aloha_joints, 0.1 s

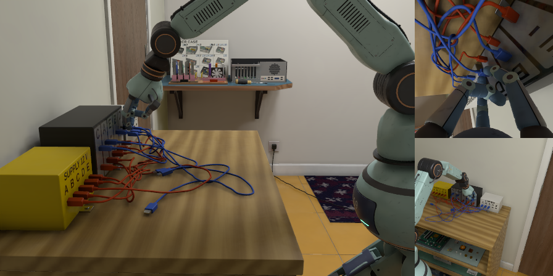R joints 5 27 86 -19 30 13, 633 -101 917, 42 -21 -88, 90 -2 44, 20, tips 0 28 103, 11 1 148, -15 3 152. Torso joints 185. Base. Camera 405 944 1160, 2 -96 -26, -100 -2 -1
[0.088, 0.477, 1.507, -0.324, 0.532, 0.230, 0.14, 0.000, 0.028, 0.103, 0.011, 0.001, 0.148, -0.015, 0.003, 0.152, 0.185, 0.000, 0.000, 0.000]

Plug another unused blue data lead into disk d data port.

[0.088, 0.473, 1.522, -0.341, 0.504, 0.253, 0.04, 0.000, 0.028, 0.102, -0.001, 0.003, 0.144, -0.004, 0.003, 0.147, 0.185, 0.000, 0.000, 0.000]
